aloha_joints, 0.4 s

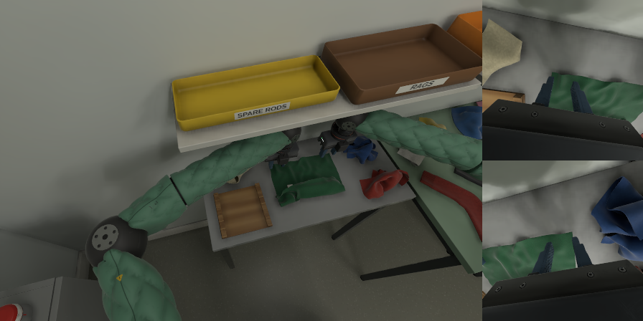R joints 82 43 -79 100 83 -94 54, 812 -188 34, 4 1 -100, 4 -100 -1, 37. L joints 91 28 -91 96 88 -88 66, 808 12 32, 4 0 -100, -3 -100 0, 34. Torso joints 458. Base. Camera 417 211 748, 52 -9 -85, -21 -98 -3
[1.582, 0.485, -1.583, 1.671, 1.530, -1.544, 1.158, 0.31, 1.439, 0.749, -1.386, 1.753, 1.450, -1.645, 0.949, 0.33, 0.458, 0.000, 0.000, 0.000]

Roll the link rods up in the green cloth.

[1.577, 0.481, -1.582, 1.657, 1.537, -1.550, 1.177, 0.31, 1.437, 0.741, -1.387, 1.738, 1.453, -1.655, 0.977, 0.31, 0.458, 0.000, 0.000, 0.000]
